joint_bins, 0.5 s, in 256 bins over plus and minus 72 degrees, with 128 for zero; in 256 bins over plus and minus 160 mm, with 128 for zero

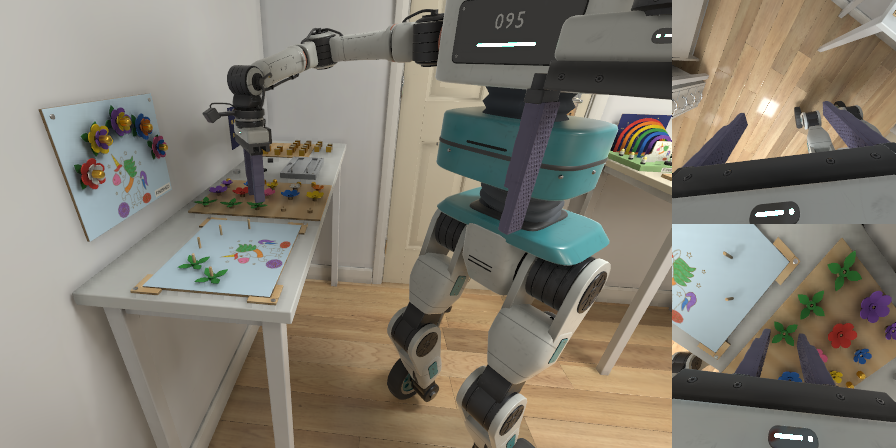R joints 82 70 -95 99 -95 77 -146, 439 -396 49, 0 0 -100, -7 -100 0, 45. L joints -34 128 38 118 116 -73 48, 385 275 217, 0 0 -100, 0 -100 0, 128. Torso joints 371. Base. Camera 686 353 352, -49 -75 -45, -84 54 2

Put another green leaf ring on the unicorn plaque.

125 127 127 126 127 124 128 91 128 128 128 128 128 128 128 255 128 128 128 128
